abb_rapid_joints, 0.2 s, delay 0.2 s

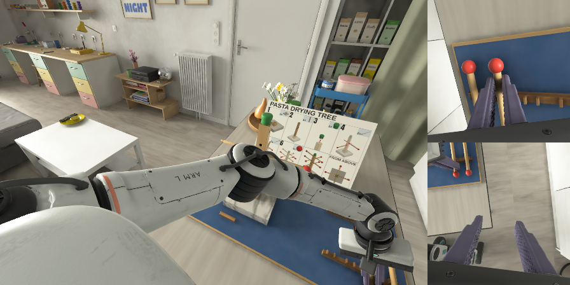R joints 113 70 -88 126 -81 97 -124, 393 -290 343, 24 0 -97, 0 -100 0, 54. L joints 75 -4 -107 44 102 -49 60, 565 -98 31, 10 -36 -93, -25 90 -37, 12. Torso joints 400. Base. Head 45 36. Camera 132 62 625, 57 57 -59, 71 -71 0
T_ROB_R: MoveAbsJ [112.7,70.4,-87.7,126.0,-81.4,96.7,-123.7], vmax, fine, tool0;
T_ROB_R: g_MoveTo 54.0;
T_ROB_L: MoveAbsJ [75.3,-4.5,-107.1,44.2,102.1,-48.7,60.1], vmax, fine, tool0;
T_ROB_L: g_MoveTo 11.9;
Set_torso [400.1];
Set_base [0.0,0.0,0.0];
Set_head [45.1,35.9];

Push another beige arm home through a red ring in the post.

T_ROB_L: MoveAbsJ [76.5,-3.7,-107.1,46.2,101.7,-49.3,61.7], vmax, fine, tool0;
T_ROB_L: g_MoveTo 0.0;
Set_base [-0.1,0.0,0.0];
Set_head [45.1,36.0];
